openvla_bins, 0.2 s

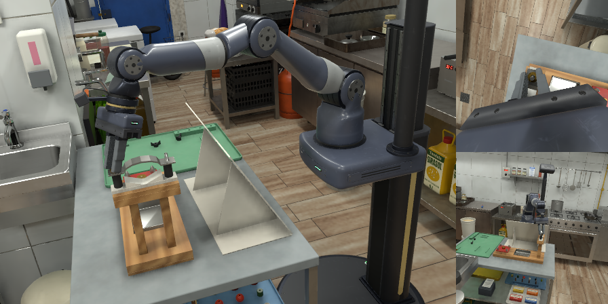R -254 29 952, -18 97 17, -72 -25 65, 20. Base. Camera 1556, -8 -90 -43

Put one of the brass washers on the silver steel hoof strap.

128 127 128 128 128 128 80 128 128 128
